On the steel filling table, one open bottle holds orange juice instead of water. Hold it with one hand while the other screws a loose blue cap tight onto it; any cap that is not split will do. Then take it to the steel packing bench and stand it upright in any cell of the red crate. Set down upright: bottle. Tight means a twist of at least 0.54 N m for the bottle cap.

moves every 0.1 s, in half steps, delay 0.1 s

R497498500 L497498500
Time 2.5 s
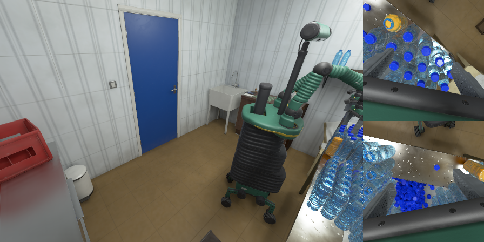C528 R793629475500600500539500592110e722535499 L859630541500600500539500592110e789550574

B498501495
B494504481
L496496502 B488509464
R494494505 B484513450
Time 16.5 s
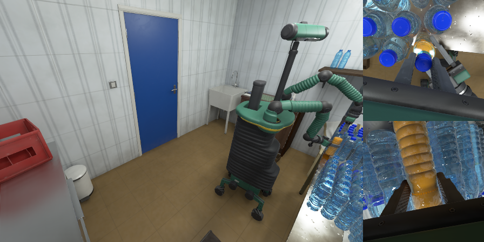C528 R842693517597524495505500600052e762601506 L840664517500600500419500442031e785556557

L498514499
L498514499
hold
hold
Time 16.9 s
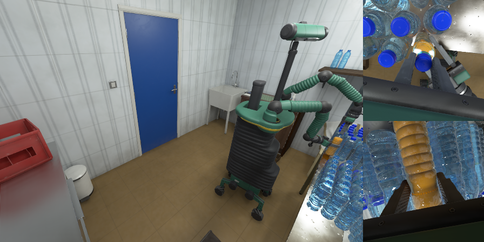C528 R842693517597524495505500600052e762602506 L840665517499600500419499442031e786557556

L498508499
L500502500
hold
L497502501
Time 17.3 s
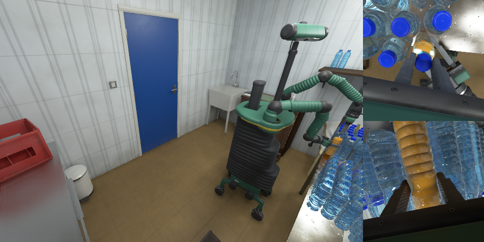C528 R842693517597524495505500600052e762602506 L841665517499600500419499442031e786557556

hold
hold
L496502500
hold
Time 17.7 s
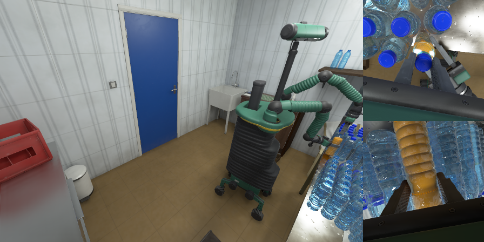C528 R842693517597524495505500600052e762602506 L840665517500600500419500442031e785557557

L496502498
hold
L498502499
hold
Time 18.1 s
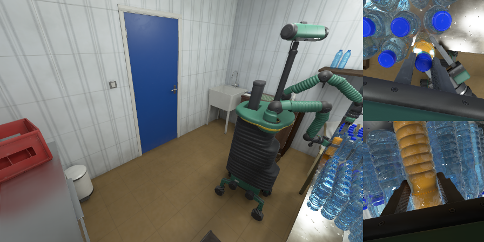C528 R842693516597524495505500600052e762602506 L840665517500600500419500442031e785557556

hold
L497504501
L497510501e508504501
L497514501
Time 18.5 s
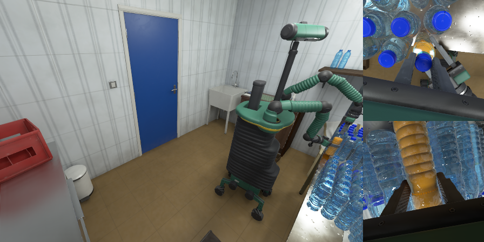C528 R842693517597524495505500600052e762601506 L840665517500600500419500442031e785557557

hold
L498514499
hold
hold
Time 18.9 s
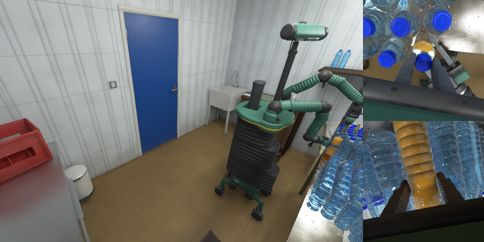C528 R842693516597524495505500600052e762602506 L840665517499600500419499442031e786557557

L500508500
L500502500
hold
L498502504
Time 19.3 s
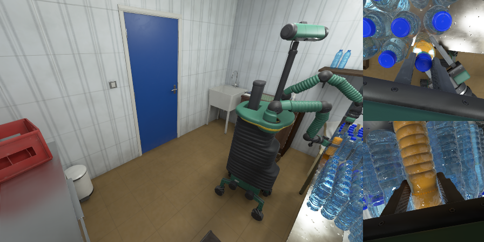C528 R842693517597524495505500600052e762601506 L841665517499600500419499442031e786557557

L497502503
L495502502
L494502500
hold
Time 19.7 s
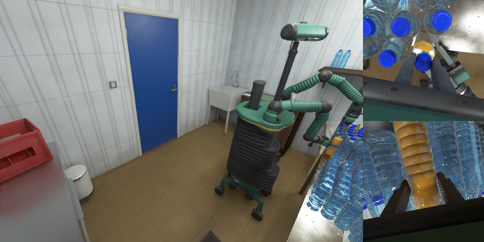C528 R842693517597523495505500600052e762602506 L840665517500600500419500442031e786557557

L496502498
L499502497
L501502498
L500502500
